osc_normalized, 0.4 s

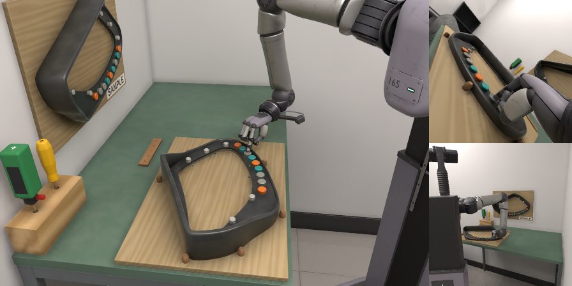R 310 -303 40, 42 26 -87, 81 31 49, 0, tips 18 37 68, 14 45 106, 5 37 62, -8 34 56. Base. Camera 710 541 583, -29 -82 -49, -94 34 -1

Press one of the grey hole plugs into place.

[0.010, 0.132, 0.086, 0.000, 0.000, 0.000, 1.00, 0.000, 0.000, 0.000, 0.002, -0.015, -0.004, 0.000, 0.000, 0.000, 0.000, 0.000, 0.000, 0.000, 0.000, 0.000]
